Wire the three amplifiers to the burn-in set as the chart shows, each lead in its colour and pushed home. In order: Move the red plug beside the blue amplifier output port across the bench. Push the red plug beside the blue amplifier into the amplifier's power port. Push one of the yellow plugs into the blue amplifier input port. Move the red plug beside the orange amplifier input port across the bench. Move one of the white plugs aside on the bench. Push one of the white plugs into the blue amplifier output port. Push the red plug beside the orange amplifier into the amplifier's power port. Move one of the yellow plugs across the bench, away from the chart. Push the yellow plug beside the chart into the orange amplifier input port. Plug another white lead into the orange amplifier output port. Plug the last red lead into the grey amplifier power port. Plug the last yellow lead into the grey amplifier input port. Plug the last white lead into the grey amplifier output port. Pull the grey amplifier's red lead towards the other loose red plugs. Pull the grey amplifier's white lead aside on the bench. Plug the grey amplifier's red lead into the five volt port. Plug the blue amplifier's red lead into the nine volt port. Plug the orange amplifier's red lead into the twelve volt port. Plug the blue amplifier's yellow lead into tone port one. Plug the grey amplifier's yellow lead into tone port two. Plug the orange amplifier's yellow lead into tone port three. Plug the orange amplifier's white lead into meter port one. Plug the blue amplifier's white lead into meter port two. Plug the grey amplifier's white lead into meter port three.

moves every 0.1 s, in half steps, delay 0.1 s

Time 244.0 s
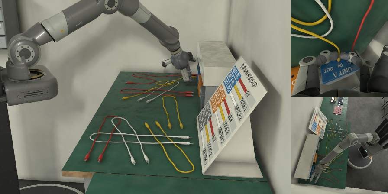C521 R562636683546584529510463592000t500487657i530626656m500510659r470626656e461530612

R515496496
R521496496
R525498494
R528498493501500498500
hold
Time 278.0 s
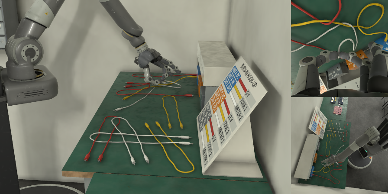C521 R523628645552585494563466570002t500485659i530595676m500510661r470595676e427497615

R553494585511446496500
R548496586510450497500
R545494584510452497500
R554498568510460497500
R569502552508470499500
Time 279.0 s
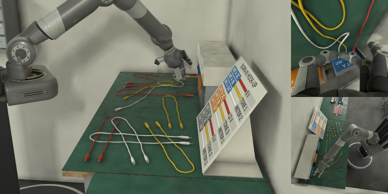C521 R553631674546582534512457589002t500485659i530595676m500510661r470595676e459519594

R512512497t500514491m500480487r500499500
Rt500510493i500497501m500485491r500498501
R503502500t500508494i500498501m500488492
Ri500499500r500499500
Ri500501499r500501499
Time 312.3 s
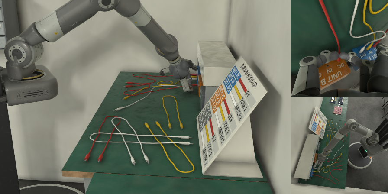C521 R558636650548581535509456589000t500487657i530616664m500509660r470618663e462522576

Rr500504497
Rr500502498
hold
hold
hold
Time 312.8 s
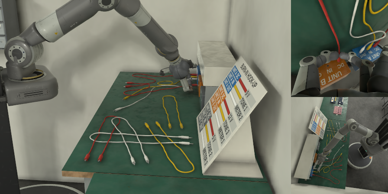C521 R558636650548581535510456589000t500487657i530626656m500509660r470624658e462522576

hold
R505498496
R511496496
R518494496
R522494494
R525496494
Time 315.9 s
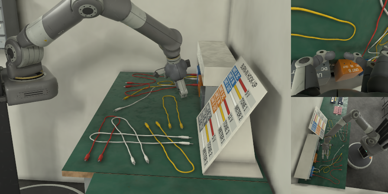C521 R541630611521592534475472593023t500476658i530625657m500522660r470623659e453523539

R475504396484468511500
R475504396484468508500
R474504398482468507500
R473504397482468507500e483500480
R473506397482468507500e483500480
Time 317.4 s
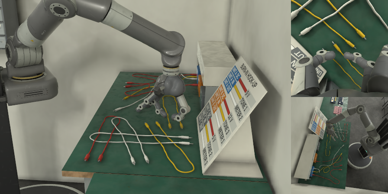C521 R523633544499600501421499561023t500476658i530625657m500522660r470623659e437521522

hold
hold
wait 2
R500506500500498500500
R500514500
R502522501500496500500
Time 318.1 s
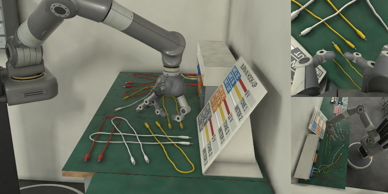C521 R523633544499600501420498560023t500476658i530625657m500522660r470623659e437522522

R503526500500496500500
R501522498
R500518500
R499512502
R500508500
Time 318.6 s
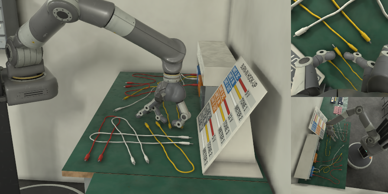C521 R523639544498600501419498558023t500476658i530625657m500522660r470623659e439525521

R500504500
hold
hold
Rm500498500r500502498
Rt500503500m500495500
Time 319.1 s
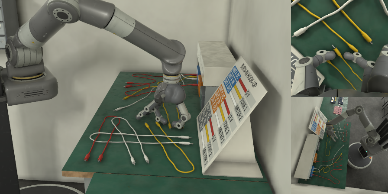C521 R523640544499600501419499558023t500476658i530625657m500522660r470623659e440525521

hold
Rt500504500m500495500
Rt500504500m500495500
Rt500504500m500495500
Rt500504500m500495500
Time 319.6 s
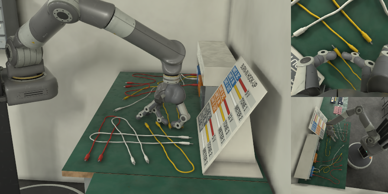C521 R523640544499600501419498558012t500480658i530625657m500515660r470622660e440525521

Rt500504500m500495500
Rt500502498i500499501m500495497r500502498
Ri500498502r500501499
Rt500503498i500497503m500495497r500499500
R500498500i500496503m500496499r500499501
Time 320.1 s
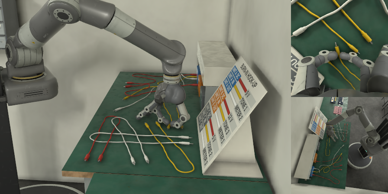C521 R523640544499600501419498558004t500483657i530624658m500510658r470621661e440525521

R500494503t500504499i500495504m500496499r500499501
R504488505t500504498i500494504m500495498r500499501
R506484509t500505498i500492506m500494497r500497502
R507480510t500505498i500492506m500492497r500496503
R507480510i500492505m500491496r500497502
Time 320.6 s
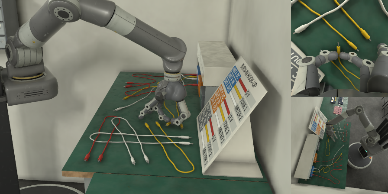C521 R524638546498600501419498558002t500484657i530614665m500510659r470616665e440524522

R507482508t500506497i500493505m500490495r500495504
R504486505t500507497i500493504m500489494r500494504
R500490503t500508496i500494503m500488493r500496503
R500496500m500487493r500499501
Rt500509495i500497502m500486492r500498501
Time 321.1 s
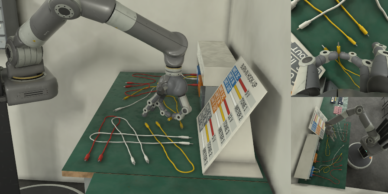C521 R525634547499600501419498558002t500485658i530603672m500510660r470610669e440522524

Ri500497502m500486491r500500499
Rm500485491r500501499
Rt500510494i500497501m500484490
Ri500504497r500506496
Ri500515491r500506496
Ri500515491r500506496
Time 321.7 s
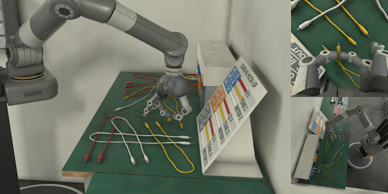C521 R525634547498600501419498558002t500485658i530600674m500509660r470606672e440522524

Ri500515490r500506496
Ri500513490r500506496
Ri500511491r500506496
Ri500507494r500506495
Rr500506495
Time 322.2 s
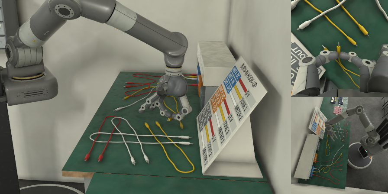C521 R525634547498600501419498558002t500485658i530623659m500509660r470613666e440522524

hold
hold
R490500507500502500500
R480500517500506500500
R469500524500512500500e484486498
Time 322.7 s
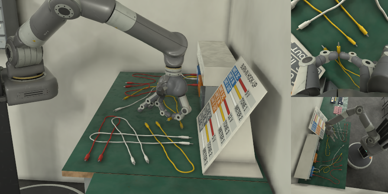C521 R525634548498600501419498559002t500485658i530626656m500509660r470619662e439522524

R462500531500516500500
R454500538500518500500
R447500550500520500500
R438500559500526500500
R432500567502528501500e478466519
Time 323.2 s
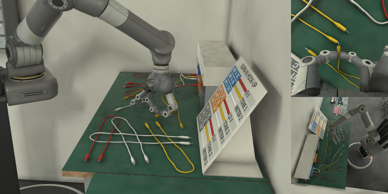C521 R513634558499600501429499571002t500485658i530626656m500509660r470619662e434515526

R429500571502528501500e480468520
R429502574502530501500e482466527
R429502574502530501500e485466534
R429500574502530501500e488468536
R429500574502530501500e488470539
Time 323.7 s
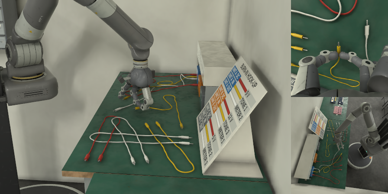C521 R494635577500600501452499588002t500485658i530626656m500509660r470619662e429505533

R431502571502528501500e490472540
R438502566502526501500e493476540
R445500556502524501500e494480535
R455504546502520501500e498486529
R465510536502514501500e505494524
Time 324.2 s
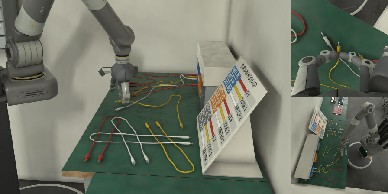C521 R475635596500600501478499597001t500485658i530626656m500509660r470619662e426496545

R482518521502508501500e515504514
R494524508e521510506
R499520502e517510500
R499508502500500500500e508506499
R500502500
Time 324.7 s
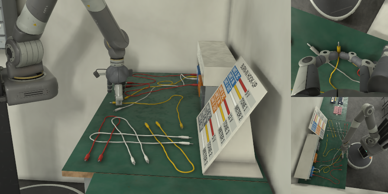C521 R471640602500600502485498599001t500485658i530626656m500509660r470619662e429497549

hold
hold
R500500500t500507496m500488493r500505495
Rt500503499m500496498r500502498
Rt500499500m500501500r500499501
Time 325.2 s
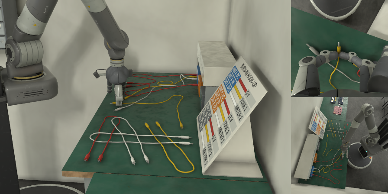C521 R471640602500600502485498599001t500485658i530626656m500509660r470620661e430497549

Rt500498500m500502500
Rt500496500m500504500
Rt500495500m500505500
Rt500491500i500499500m500511500r500502498
Rt500494500i500499501r500504497
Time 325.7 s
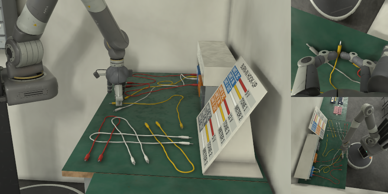C521 R471640602500600502485498599008t500481658i530626656m500513660r470619662e430497549

Rr500504496
Rr500503497
hold
hold
R497500500
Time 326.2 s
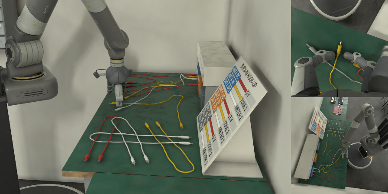C521 R471640602500600502485498599024t500475658i530625657m500522661r470624657e430497549

R487498498r500501500
R474492495
R466476492
R472462487500496500500
R512470467500488500500
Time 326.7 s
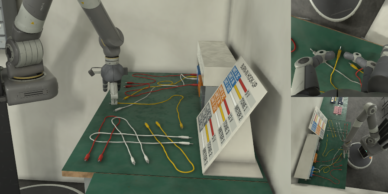C521 R465636600500600502485498599024t500475658i530625657m500522661r470625657e424494549

R558488446500480500500
R585498434500476503500
R590500430499472502500e528544443
R590500430498472499500e528544449
R591498429498474499500
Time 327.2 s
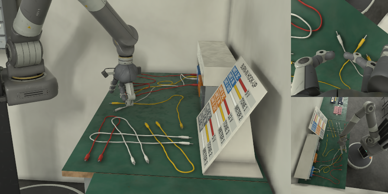C521 R483633584499600502463498593024t500475658i530625657m500522661r470625657e423499538

R591498429498474499500
R591500429498472499500
R593500430498472499500
R593500430498472499500e536548475
R589500432498474499500e536550479
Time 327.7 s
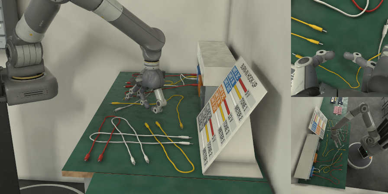C521 R508633564498600502440498580024t500475658i530625657m500522661r470625657e432511528

R585500434498474499500e537546488
R576498442498476499500e535542494
R564498451498482499500
R550498463500486497500
R539498472498488496500
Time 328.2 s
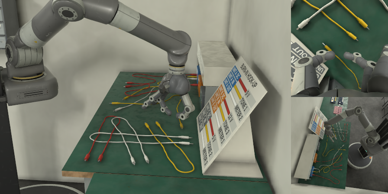C521 R529633548498600502424497564024t500475658i530625657m500522661r470625657e442524524

R523500482
R513500492498498499500
R505500496
hold
hold
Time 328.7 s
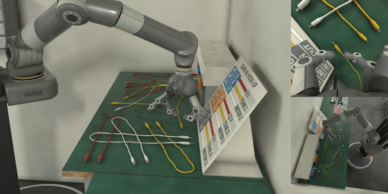C521 R534633544499600501421498561024t500475658i530625657m500522661r470625657e445527525

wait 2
R500506500500496500500
R502514501500494500500
R502522501500496500500
R502526501500496500500
R500522500
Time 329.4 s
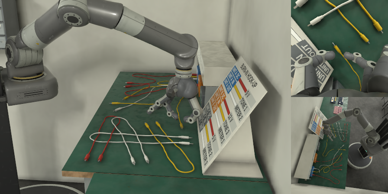C521 R534636544498600501419498559024t500475658i530625657m500522661r470625657e446529525

R500518500
R499512502
R502508501
hold
R500500500
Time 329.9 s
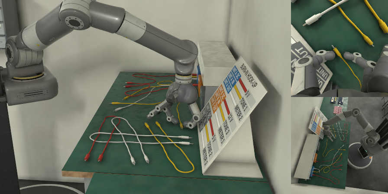C521 R534640544498600501418498558024t500475658i530625657m500522661r470625657e447531524

hold
hold
Rt500504500m500495500
Rt500505500
Rm500494500
Rt500504500m500494499
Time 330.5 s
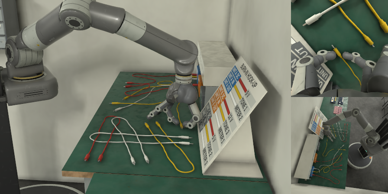C521 R534640544498600501418498558016t500479658i530625657m500518661r470625657e447531524

Rt500503500m500494499
Rt500503500m500495500
Rt500499500m500499500
Rt500502498i500497502m500496497r500498502
Ri500495504m500496497r500497503
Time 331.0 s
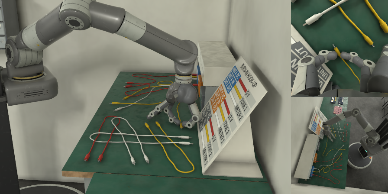C521 R534640545498600501418498558008t500481658i530625657m500513660r470625657e447531524

R500498500t500504498i500495505m500495498
R502492504i500496504r500497503
R504486508t500503499i500495504m500496499r500497502
R507482510t500504499i500498502m500495498r500497502
R507482510t500504498i500499501m500494497
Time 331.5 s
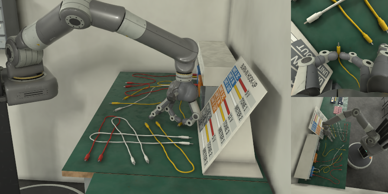C521 R535638546499600501418498558003t500484657i530617664m500510659r470618663e447530525

R506482509t500505498i500498501m500493497r500502498
R504482505t500506498i500498501m500492496r500502498
R502486504i500496503m500491495r500501499e498500499
Rt500507497i500492505m500490495r500499500
Rt500507496m500489494
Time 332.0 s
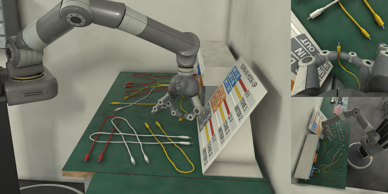C521 R536634548499600501418498558002t500484658i530614666m500510659r470610668e447529526

Rt500508496i500492505m500488494r500501500
R500498500i500492505m500487493r500502499
Ri500492505
hold
R500500500
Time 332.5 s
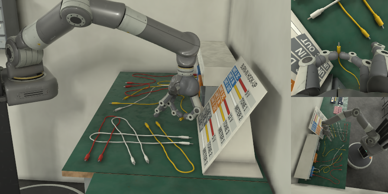C521 R536634547498600501418498558002t500484658i530601674m500509660r470609669e447529526

Ri500513492r500506496
Ri500515490r500507495
Ri500515490
Ri500514489r500506495
Ri500513490r500506495
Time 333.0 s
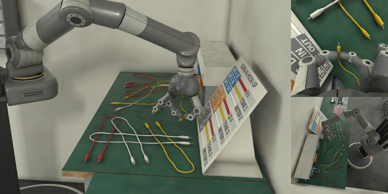C521 R536634547498600501418498558002t500484658i530615665m500509660r470615665e447529526

Rr500506495
hold
hold
hold
hold
R498500503500508500500
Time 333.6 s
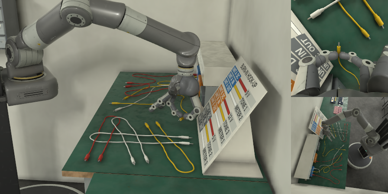C521 R536634547498600501418498558002t500484658i530626656m500509660r470620661e447529526

R492500507500516500500
R488500513500524500500
R484500515500530500500
R483500520500538500500
R479500524500546500500
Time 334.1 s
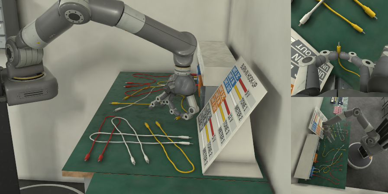C521 R533634550499600501433498574002t500484658i530626656m500509660r470620661e446527527

R479500532500552500500e492482507
R477500538500558500500e493482510
R479500542500564500500
R479500544502564501500
R482500547502564501500
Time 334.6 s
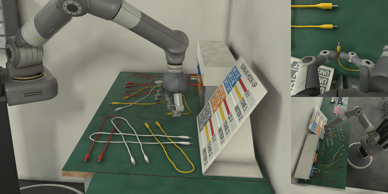C521 R527634560500600501483499598002t500484658i530626656m500509660r470620661e444521530

R485500546500564500500
R487500548500564500500e501480526
R486500549500566500500e502484524
R487500548500566500500
R488500549500564500500
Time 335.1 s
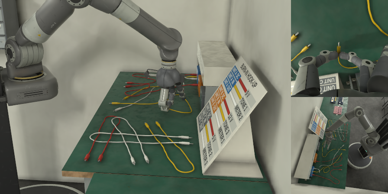C521 R523634574501600501545499589002t500484658i530626656m500509660r470620661e445515538

R490500550501564498500
R488500549503564500500
R488500549502564501500
R490500550500564500500e507488538
R489500552500564500500e505488536
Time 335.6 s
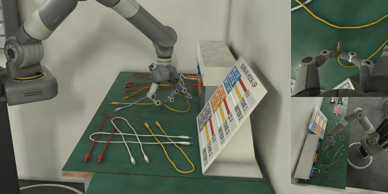C521 R520635587501600501589499545002t500484658i530626656m500509660r470620661e446510549

R488500549500564500500e503488540
R490500550500564500500e503488542
R490500550500564500500e503488542
R488500549501564498500e502490541
R488500549501564498500e502492541
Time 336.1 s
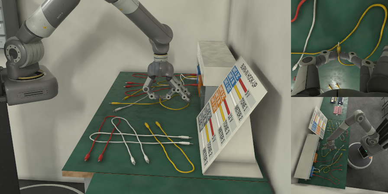C521 R517635601502600499599498484002t500484658i530626656m500509660r470620661e448507561

R488500549500564500500e502492544
R491500548500564500500e502494544
R492500544500558500500e501496538
R491500538500550500500e500498533
R493502532501540498500e502498527
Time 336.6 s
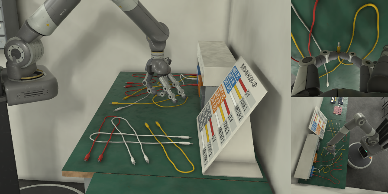C521 R515635614501600498572498431002t500484658i530626656m500509660r470620661e448505572

R495508526501532498500e503500522
R496518515500520500500e509508514
R498526506500508500500
R500520500
R500510500500500500500
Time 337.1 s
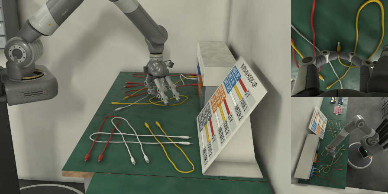C521 R514639619501600498556498417002t500484658i530626656m500509660r470620661e450506578

hold
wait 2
Rm500488493r500505495
R500502500500502500500t500504498m500494497r500503498
Rt500499500m500499500r500499500
Rt500498500m500502500r500499501
